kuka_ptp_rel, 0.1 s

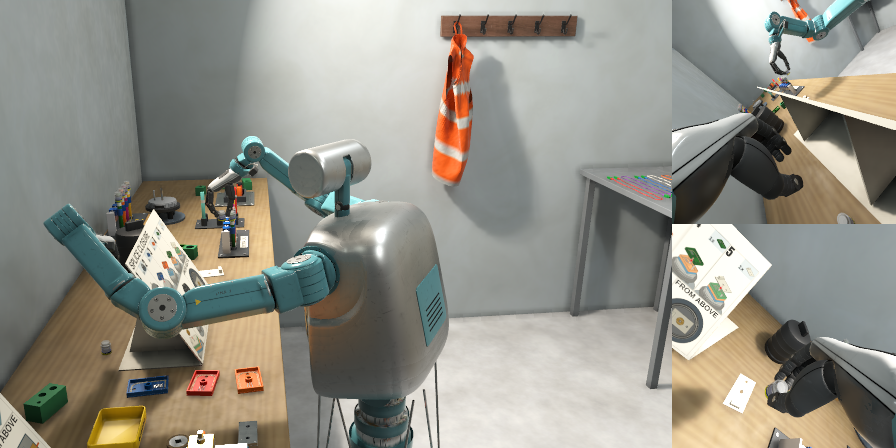R joints 96 36 -44 87 70 -95 11, 615 -205 1061, 0 0 -100, 87 50 0, 17, tips 15 31 125, 21 63 125, 4 62 125. L joints 89 46 -30 68 99 -101 -46, 583 324 1053, 6 -17 -98, -36 92 -18, 33, tips 15 -23 125, 21 -71 125, 4 -71 126. Torso joints 196. Base. Camera -487 1388 1639, 39 -87 -31, -91 -41 0

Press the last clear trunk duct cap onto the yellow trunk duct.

R: GRIP(2.1)
L: PTP_REL {A1 -2.33, A2 0.10, A3 -0.95, A4 0.01, A5 -1.58, A6 0.49, A7 -2.75}
L: GRIP(32.9)
